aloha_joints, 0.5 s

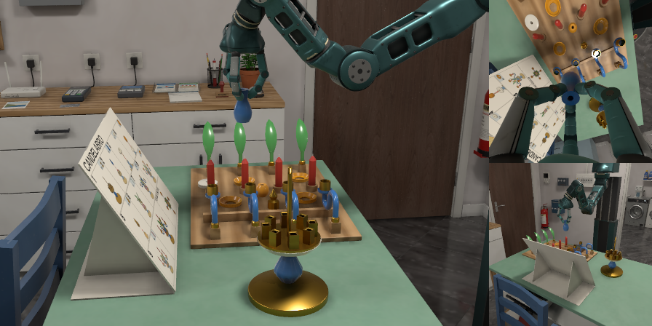R joints -6 55 84 -38 -111 -142, 618 -5 311, 1 -1 -100, -58 82 -1, 17, tips 0 -16 151, 15 8 151, -15 9 151. Torso joints 780. Base. Camera 718 1241 571, -8 -94 -32, -100 9 -1
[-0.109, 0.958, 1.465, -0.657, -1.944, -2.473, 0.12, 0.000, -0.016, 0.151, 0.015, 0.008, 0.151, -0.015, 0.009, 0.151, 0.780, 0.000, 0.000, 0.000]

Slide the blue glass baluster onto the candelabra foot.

[-0.310, 1.121, 1.301, -0.642, -1.960, -2.507, 0.02, 0.000, 0.006, 0.138, -0.014, -0.008, 0.130, 0.014, -0.008, 0.130, 0.780, 0.000, 0.000, 0.000]
